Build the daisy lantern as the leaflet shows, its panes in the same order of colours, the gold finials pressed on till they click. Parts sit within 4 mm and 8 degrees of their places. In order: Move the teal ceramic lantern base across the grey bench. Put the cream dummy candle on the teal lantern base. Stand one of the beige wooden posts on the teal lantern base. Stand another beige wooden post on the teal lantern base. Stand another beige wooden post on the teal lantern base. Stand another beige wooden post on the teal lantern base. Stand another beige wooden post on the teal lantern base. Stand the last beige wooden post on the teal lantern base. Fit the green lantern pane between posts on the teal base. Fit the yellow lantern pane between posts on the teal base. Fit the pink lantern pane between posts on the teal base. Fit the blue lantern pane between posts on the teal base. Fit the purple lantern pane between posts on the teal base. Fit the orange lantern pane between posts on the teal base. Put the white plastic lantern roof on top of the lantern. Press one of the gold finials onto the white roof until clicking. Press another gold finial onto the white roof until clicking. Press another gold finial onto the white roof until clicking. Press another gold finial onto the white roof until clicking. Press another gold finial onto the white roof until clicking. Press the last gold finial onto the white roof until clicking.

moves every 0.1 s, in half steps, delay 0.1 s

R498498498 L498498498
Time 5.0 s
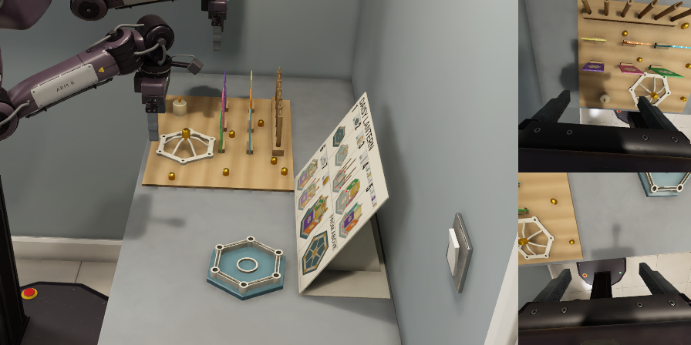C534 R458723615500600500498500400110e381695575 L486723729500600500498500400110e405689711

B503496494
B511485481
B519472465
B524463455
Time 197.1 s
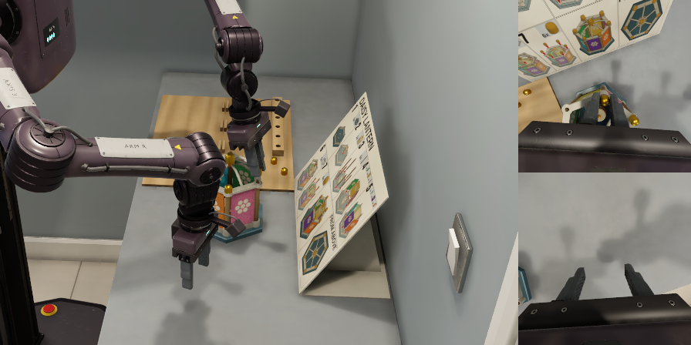C534 R485760535499600500464500407064e427667498 L515742600523597489457500410016e478650674

hold
hold
hold
hold
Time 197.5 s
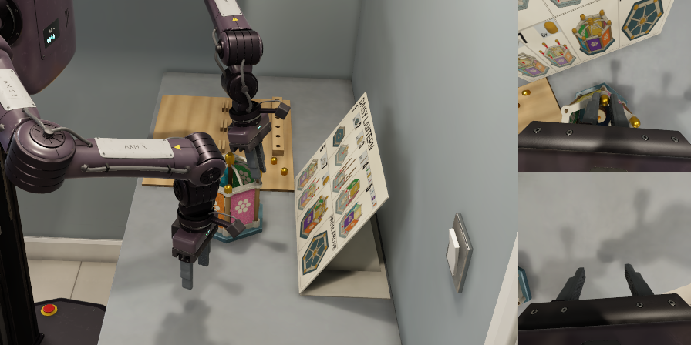C534 R485760535499600500464500407064e427667498 L515742600523597489457500410016e478650674

hold
L497498504
hold
L497498504
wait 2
L497504504
L497510504
L497514504
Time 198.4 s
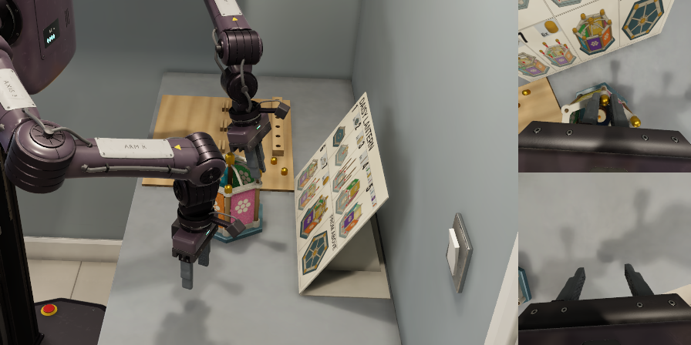C534 R485760535499600500464500407064e427667498 L515743600523597489457500410016e478650674

L498514502
L498512502
L498512502
L498514502
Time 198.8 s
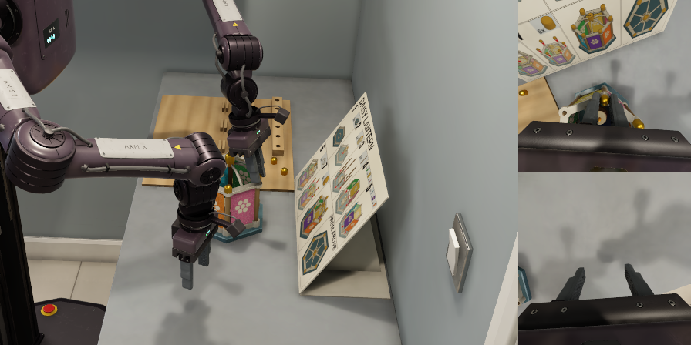C534 R485760535499600500464500407064e427667498 L515746600523597489457500410016e478653674

L499516504
L499520506
L497526508
L497528508
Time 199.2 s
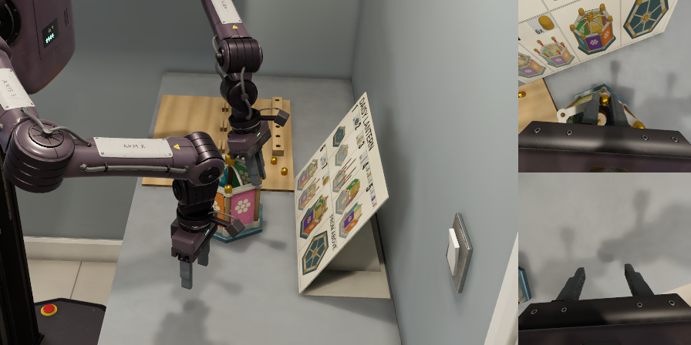C534 R485760535500600500464500407064e427667498 L516747600524596488457500410016e478653674

L497524508
L495514505
L493504505
L494500503
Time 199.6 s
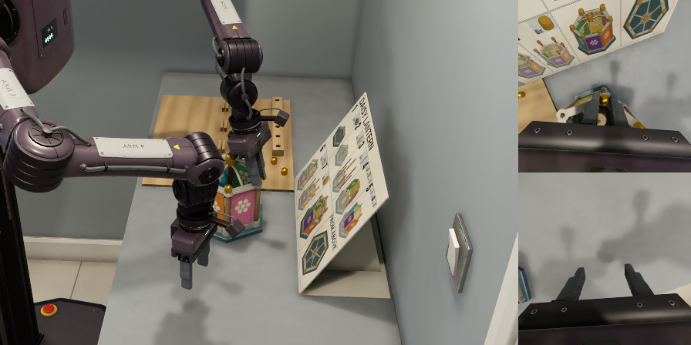C534 R485760535499600500464500407064e427667498 L516747600524596488457500410016e478654674

hold
hold
hold
hold
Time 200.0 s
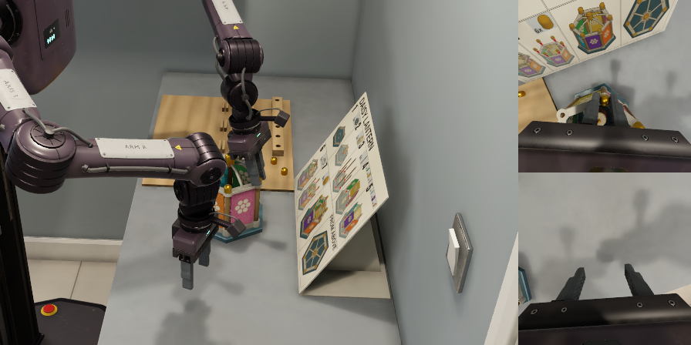C534 R485760535499600500464500407064e427667498 L515747600523597489457500410016e478653674

L497500504500500500518
hold
hold
hold
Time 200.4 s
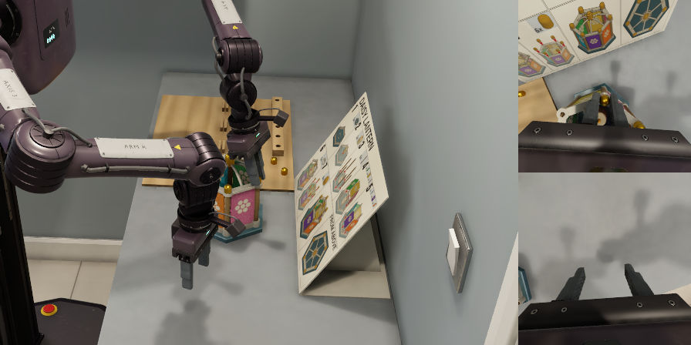C534 R485760535499600500464500407064e427667498 L515747600524597489457500410016e478653674

hold
L500500502
L500498502
L499476506
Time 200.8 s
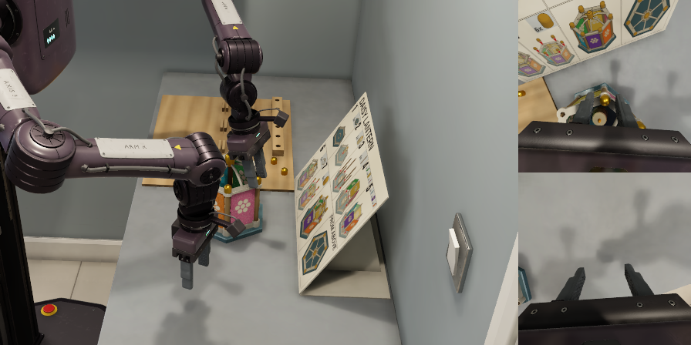C534 R485760535499600500464500407064e427667498 L515748600523597489457500410034e478654674

L500452512
L507454537500498500500e498474528
L515472565500494500500e493478548
L523494586500492500500e488492561
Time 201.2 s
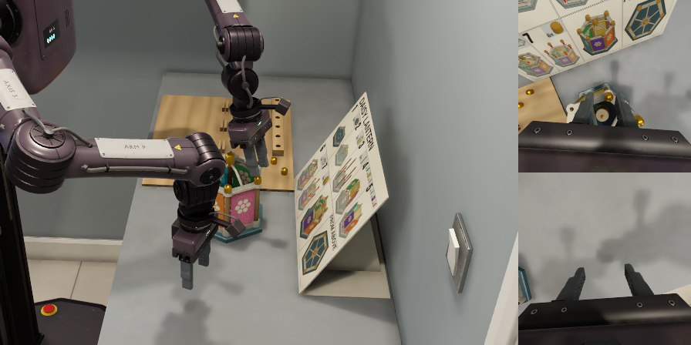C534 R485760535499600501464500407064e427666498 L516740603524597489457500410034e478650678

L525506594500492500500e483500564
L525520594500492500500e482504554
L524532588500492500500e481512548
L521544582500492500500e483518538
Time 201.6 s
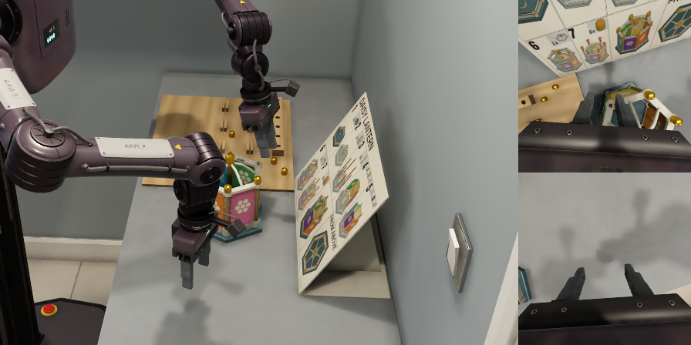C534 R485760536499600500464500407064e427667498 L522741623524597490463500407034e474648692

L520552577500492500500e484522530
L520556575500492500500e487524520
L518556573500492498500e487520518
L517552567500492498500
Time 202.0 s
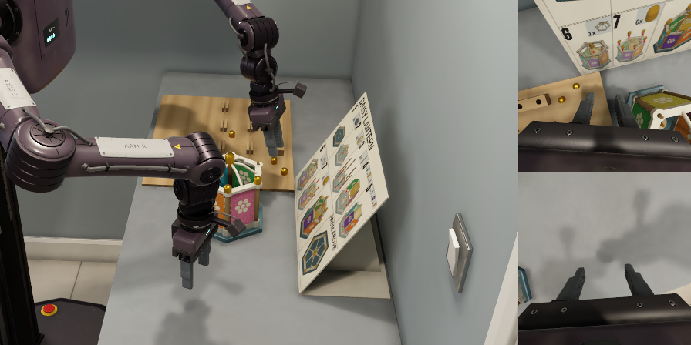C534 R485760535499600500464500407064e427666498 L528754642524597492469500405034e469654701

L512548556500494500500
L510540542500496500500
L506536529
L504530517500498500500
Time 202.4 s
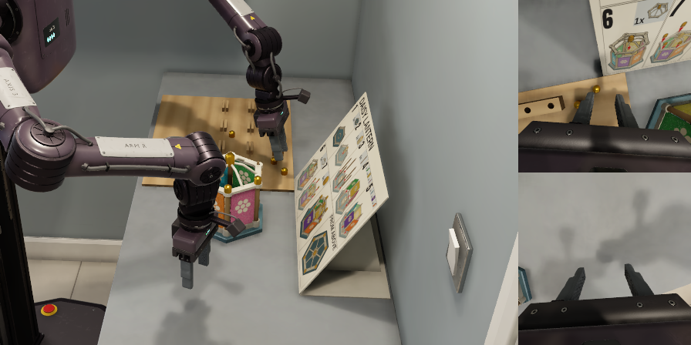C534 R485760536499600500464500407064e427666498 L531764653525597493473500404034e468657703

L499526508
L498514502
L498504502500500498500
L498498500
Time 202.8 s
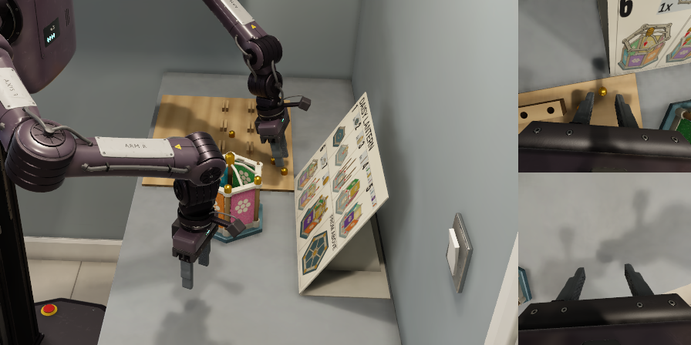C534 R485760535499600500464500407064e427666498 L531770655524597493474500404034e468660702

hold
hold
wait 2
L498498498
hold
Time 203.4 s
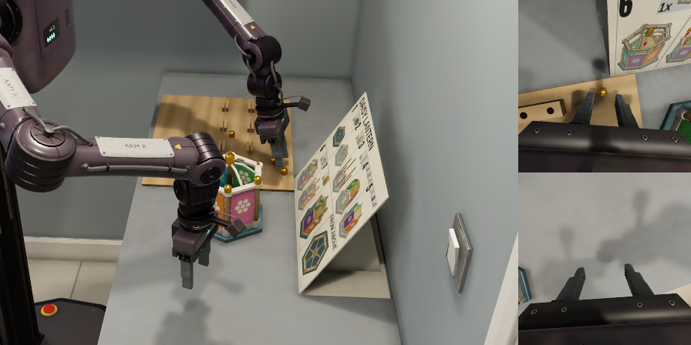C534 R485760535499600500464500407064e427666498 L531770655525597493474500404034e468660702

hold
hold
L506512503
L509526505
L505530505
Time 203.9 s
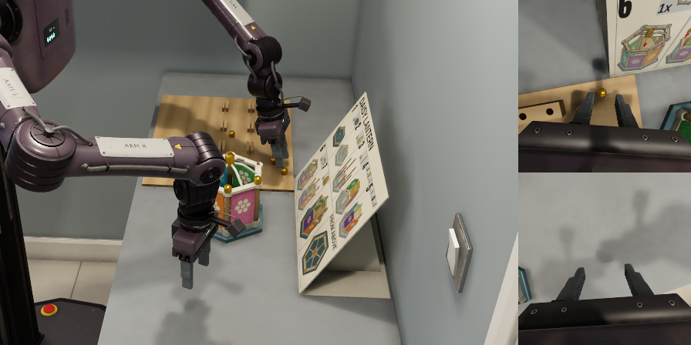C534 R485760535499600500464500407064e427666498 L532771655525597493474500404034e468661701

L502526502
L500520500
L498514500e506506483
L498506502
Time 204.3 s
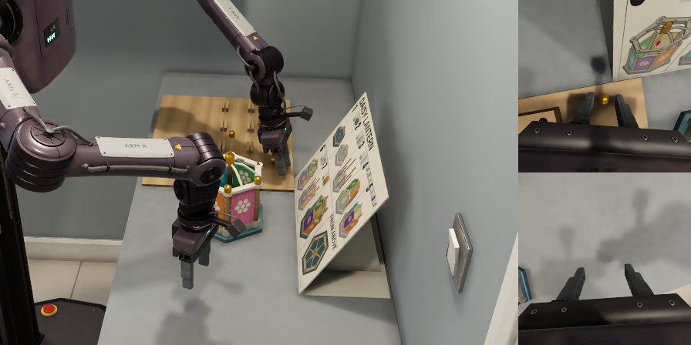C534 R485760536499600500464500407064e427666498 L533777655525597493474500404034e468664698

L498500500
hold
hold
L498498500500500500466
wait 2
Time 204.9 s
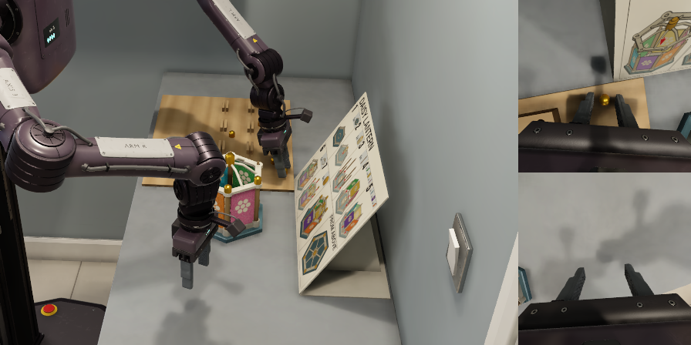C534 R485760535499600500464500407064e427666498 L533778655525597493474500404034e469664697

hold
hold
hold
L496494499
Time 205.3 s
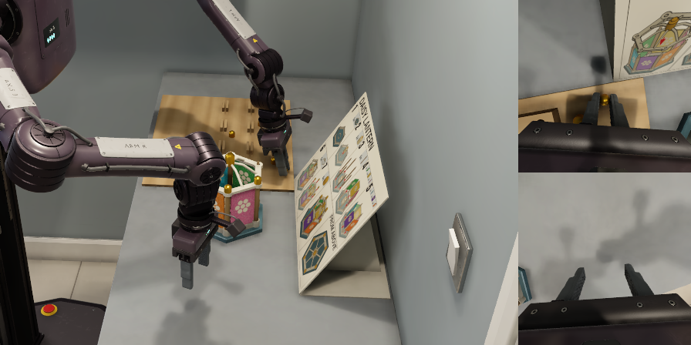C534 R485760535499600500464500407064e427666498 L533778655525597494474500404016e469664697

L493470495
L486442488
L472430472500502500500
L456430454500506500500
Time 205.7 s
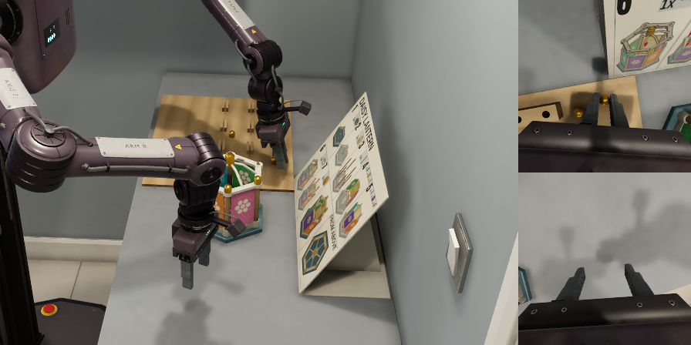C534 R485760536499600500464500407064e427666498 L530768652525596493473500404016e468659702

L449430445500506502500e503468506
L447430444500506502500e506468501
L445430442500506500500e506472497
L445430442500506500500
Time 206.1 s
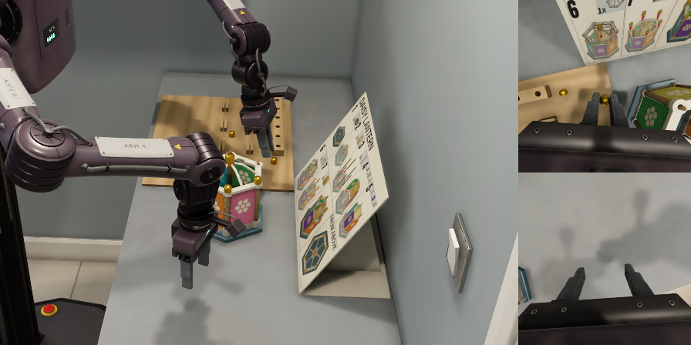C534 R485760535499600500464500407064e427666498 L520755641525597492469500405016e468654704

L443432442500506502500
L444436440500506500500
L442438438500506500500
L440442435500508500500e521476465
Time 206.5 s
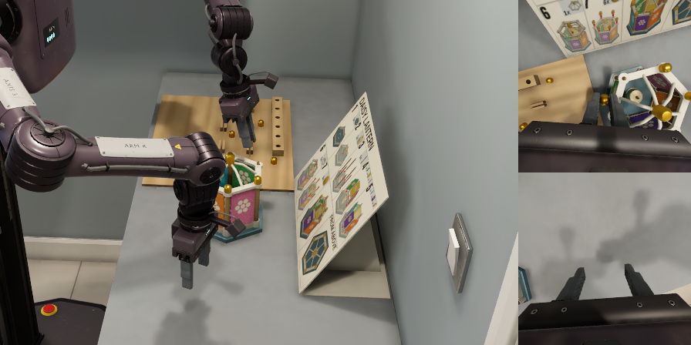C534 R485760535499600500464500407064e427666498 L507738626524596491464500407016e470648701

L439450433500508500500
L435466432500506502500
L435490432500506502500
L438512435500506500500
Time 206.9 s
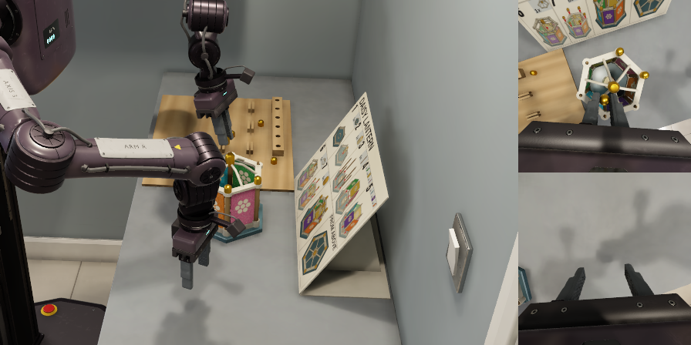C534 R485760535499600500464500407064e427667498 L495731613524597489460500408016e474645693

L449528447500504500500
L457534458500504500500
L470532472e505518462
L480528483498502500500e501512476
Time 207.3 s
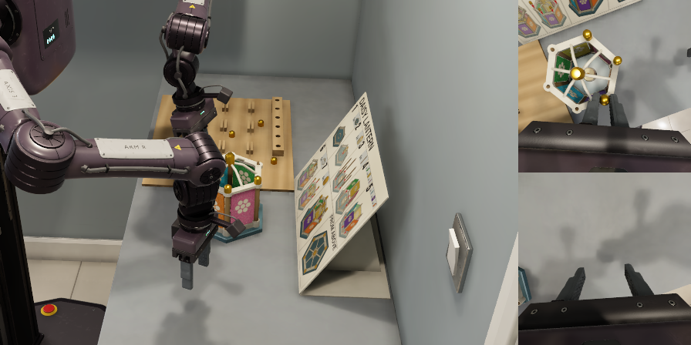C534 R485760535499600501464500407064e427667498 L484737602523597489457500410016e477650681

L489522492
L494516499
L498506502500500500500
hold
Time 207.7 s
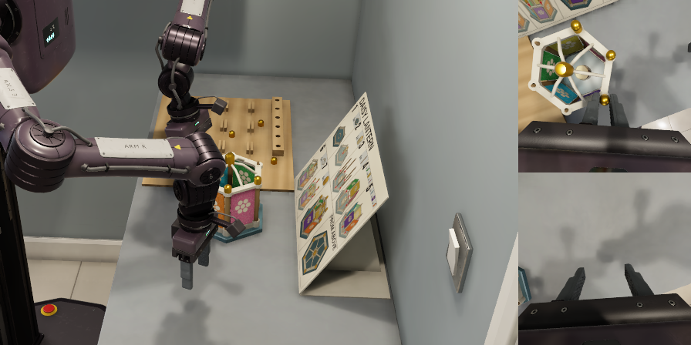C534 R485760535499600500464500407064e427666498 L483742600523597488456500410016e478652677

hold
hold
hold
L497500504
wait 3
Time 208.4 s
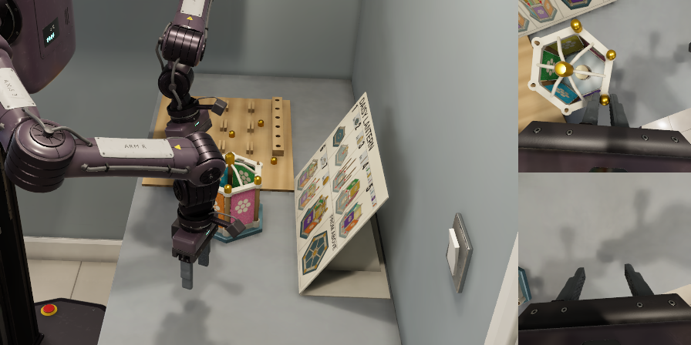C534 R485760535499600500464500407064e427666498 L483742600523597488456500410016e478652677

L497506504
L499512504
L499514504
L497512504
L498512502
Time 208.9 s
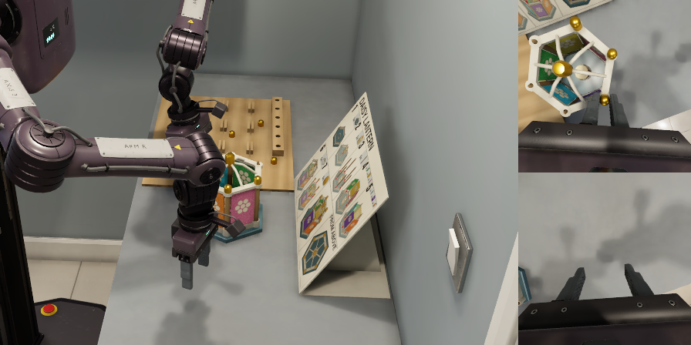C534 R485760535499600500464500407064e427666498 L483744600523597488456500410016e477653677

L500512502
L500514502
L499516504
L497520506
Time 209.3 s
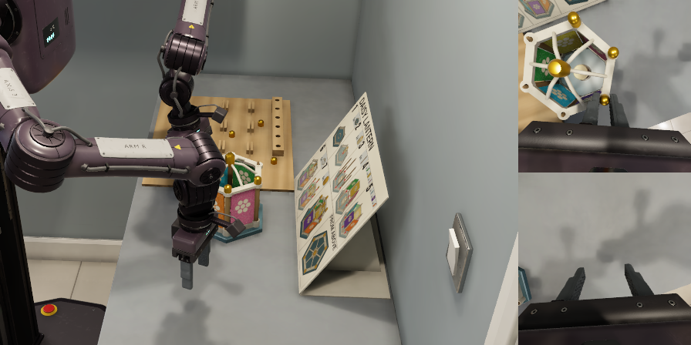C534 R485760535499600500464500407064e427666498 L483747600524596488456500410016e477655677

L497526508
hold
L497522508
L497512506
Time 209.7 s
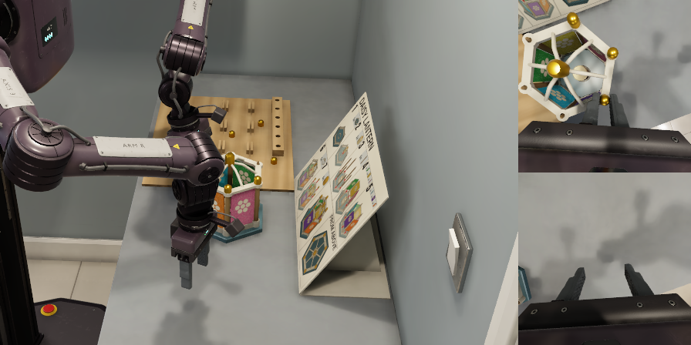C534 R485760535500600500464500407064e427666498 L483747600525596487456499410016e477655678

L495502503
L495500503
hold
hold
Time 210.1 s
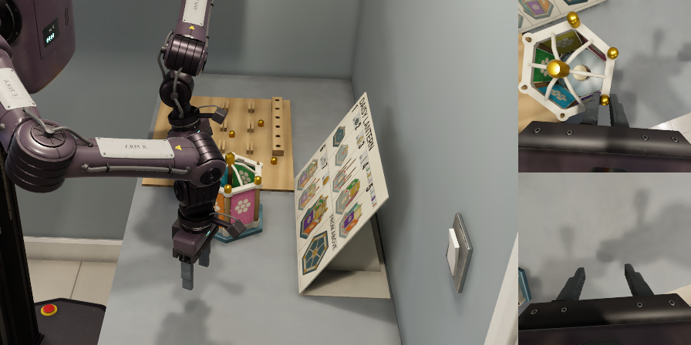C534 R485761535499600501464500407064e427667498 L483747600524596488456499410016e477655677

hold
hold
hold
hold
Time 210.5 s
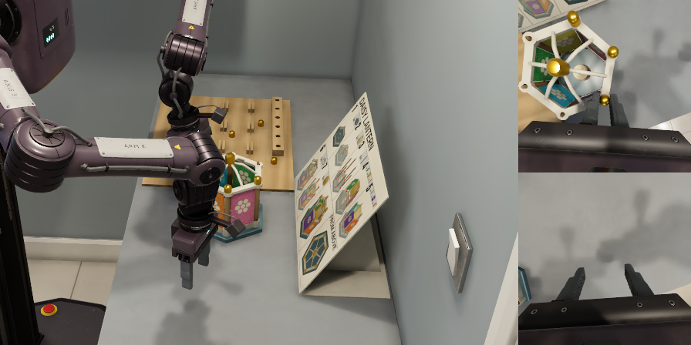C534 R485760535499600500464500407064e427666498 L483747600524596488456500410016e477655678

L498500502500500500518
hold
hold
hold
hold
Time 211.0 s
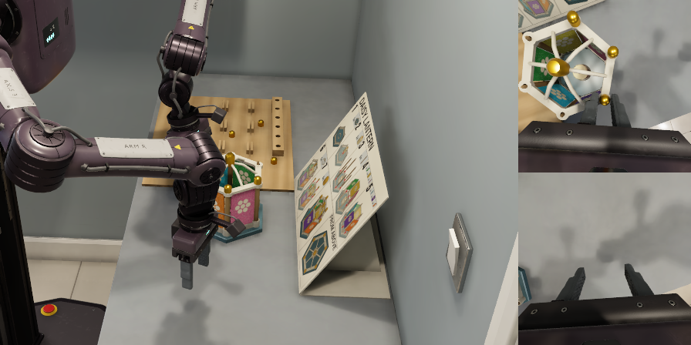C534 R485760535499600500464500407064e427666498 L483747600524596488456500410033e477656677

hold
L498494502
L499468504
L505440511500496500500e503464506
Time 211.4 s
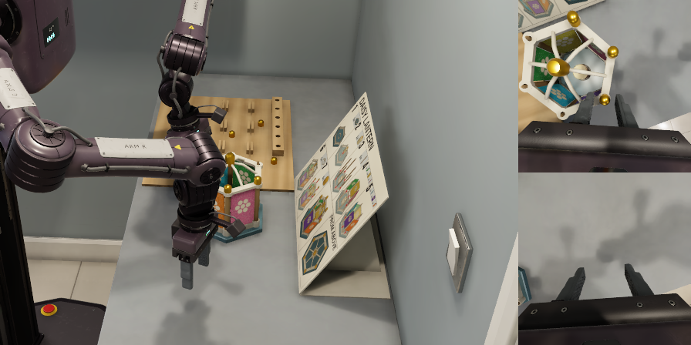C534 R485760535499600500464500407064e427666498 L483746600523597488456500410034e477655677

L521436539500488500500
L541448568500480500500
L553468586500474502500
L554486592500474500500
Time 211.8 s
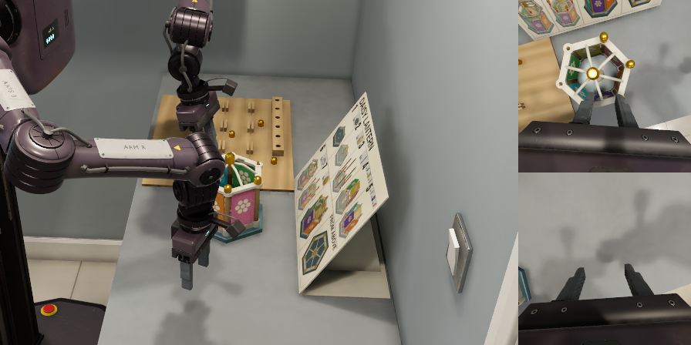C534 R485760535499600501464500407064e427667498 L489734610525596491466500406034e476648685

L554510590500474500500e475494561
L553530586500474500500
L553542584500474500500
L551550586502474500500
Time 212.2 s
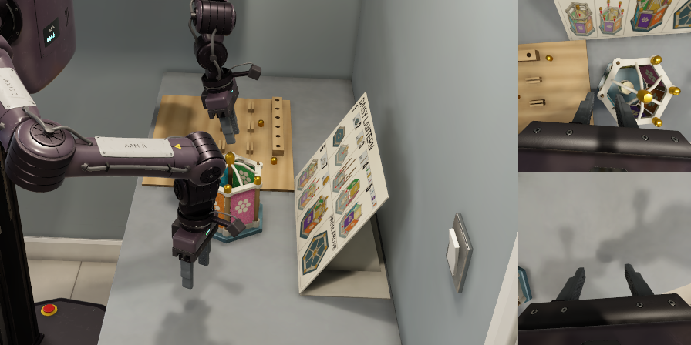C534 R485760535499600500464500407064e427666498 L502738630525597496486499401034e471647700

L549554583502474500500
L547556581500474498500
L548558579500474498500e488516516
L546558577500476500500e493516507
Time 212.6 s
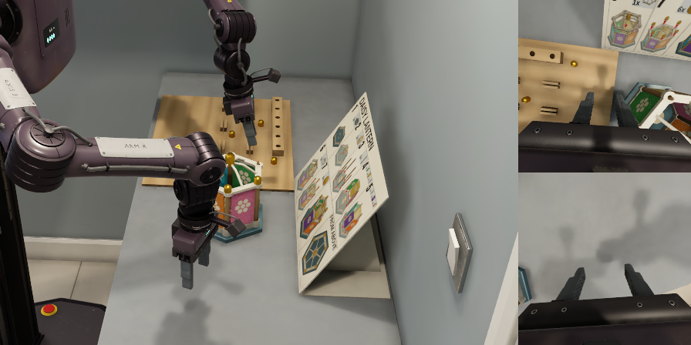C534 R485760535499600500464500407064e427666498 L513750648526597502506500400034e466652708

L543554572500478500500e496520501
L536550563500478498500e498520498
L528544548500484498500
L520538533500492500500
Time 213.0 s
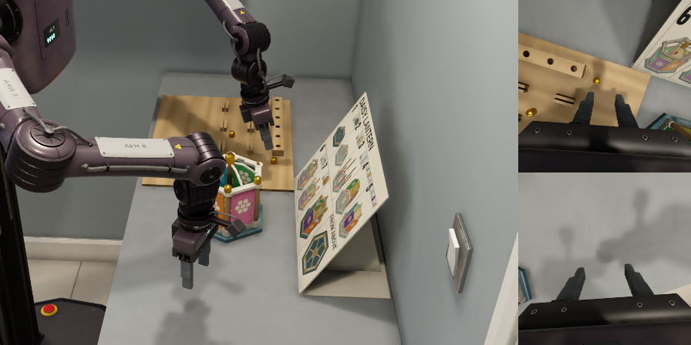C534 R485760536499600500464500407064e427667498 L523763664525597506523500403034e464657709

L511532520500496500500
L503526508
L498516502
hold
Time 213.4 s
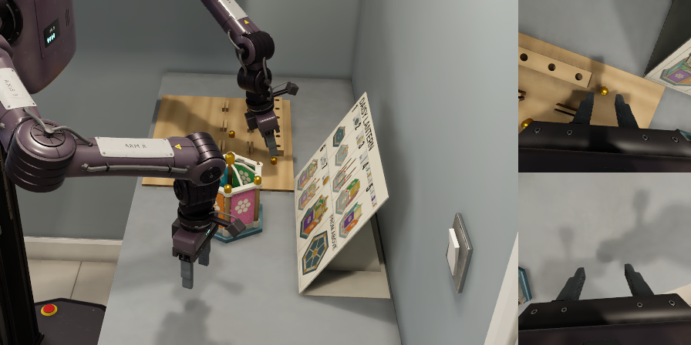C534 R485760536499600500464500407064e427667498 L525769667524597507525500403034e464659707

hold
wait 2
L498498498
hold
L498498498
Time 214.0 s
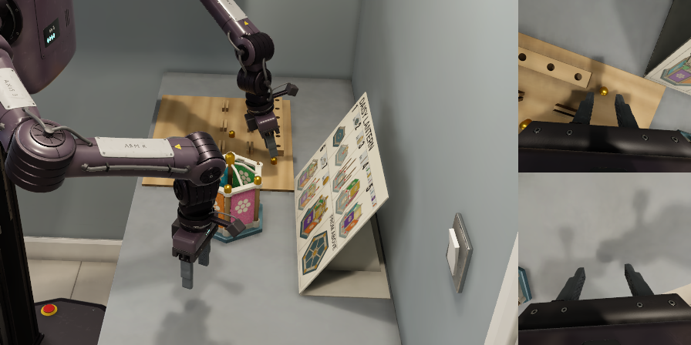C534 R485760536499600500464500407064e427667498 L525770666525597507525500403034e465660707

hold
hold
hold
L503514505
L509528507
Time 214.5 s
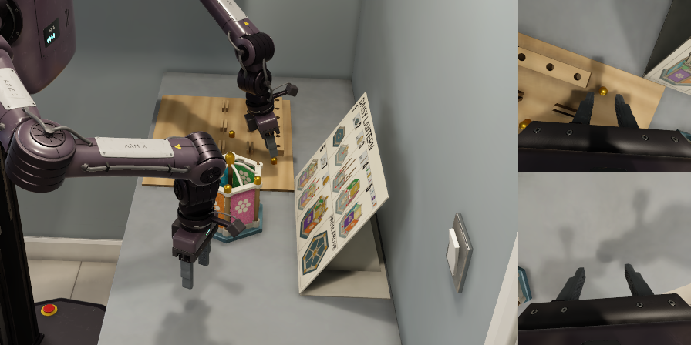C534 R485760536499600500464500407064e427667498 L525770666525597507525500403034e465660707

L507530507
L502522502
L498518502500500498500
L498514502
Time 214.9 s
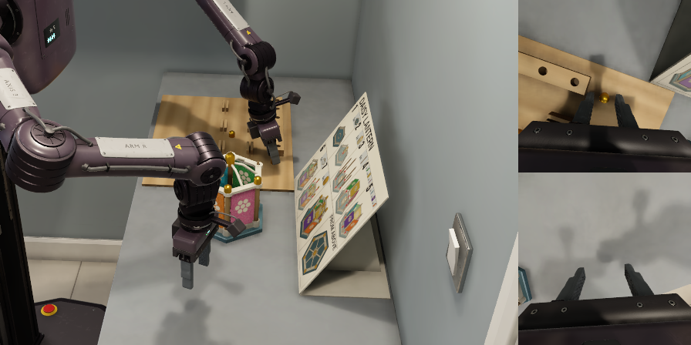C534 R485760536499600500464500407064e427667498 L526776667525597507525500403034e465663704

L498508500
hold
hold
L498498500500500500466
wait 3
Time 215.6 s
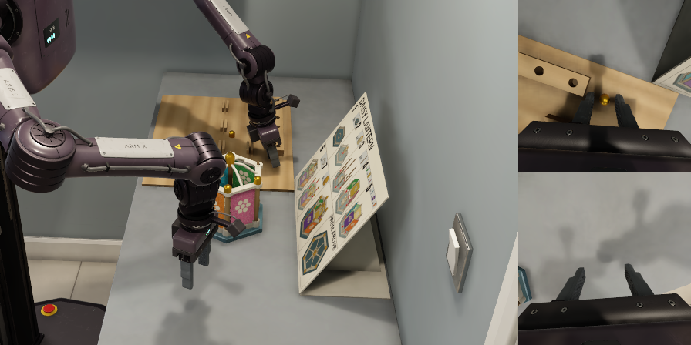C534 R485760535499600500464500407064e427667498 L527778667525597507525500403034e465664704

hold
hold
L498494500
L495468493
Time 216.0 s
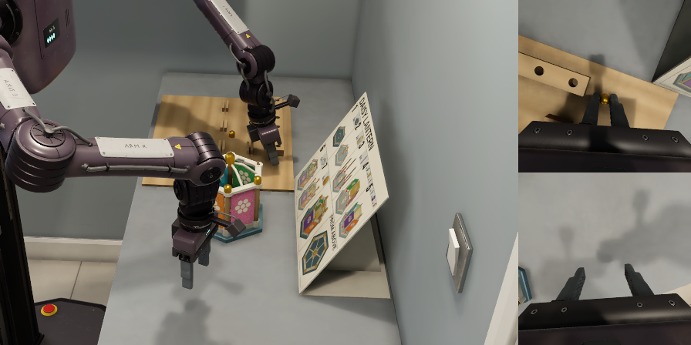C534 R485760535499600500464500407064e427667498 L527778667525597507525500403016e465664704

L493440481500502500500e505470507
L488432458500514500500e508464503
L483436435500528500500e511472493
L481438421500536500500e514476486
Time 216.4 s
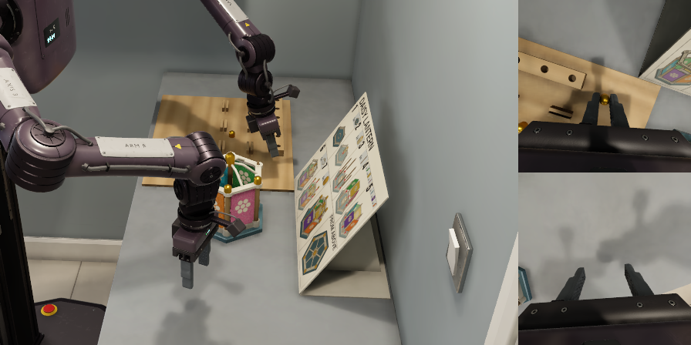C534 R485760536499600500464500407064e427666498 L525768663526597505521500402016e466659706

L481440417500538500500e517474482
L479442416500536500500
L479442418500536500500
L479440418500536500500
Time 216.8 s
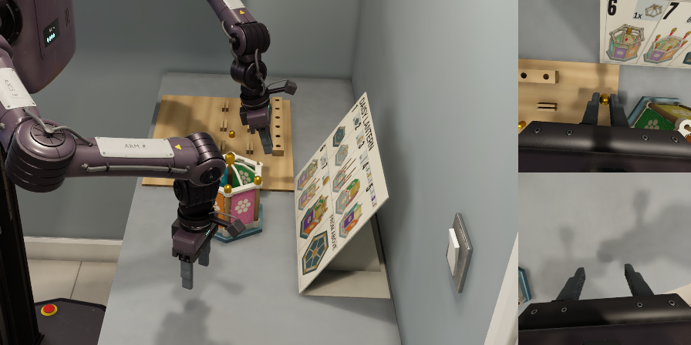C534 R485760535499600500464500407064e427667498 L521755645526596498493500400016e468653703

L479442420500536500500
L480452427500532502500e522476461
L482462437500528500500
L487478450500520500500
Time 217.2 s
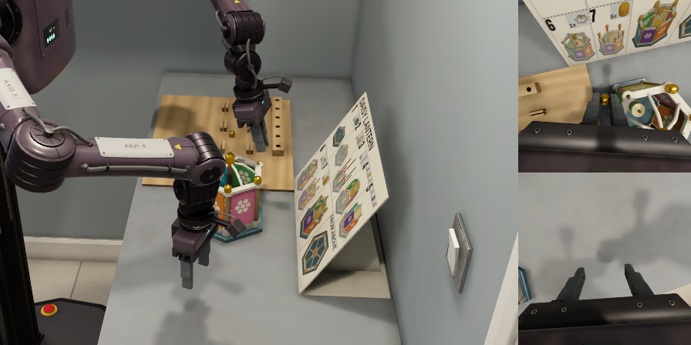C534 R485760535499600500464500407064e427667498 L517743627525597491467500406016e472648697

L489492460500514500500
L493506479500508500500
L497512494
hold
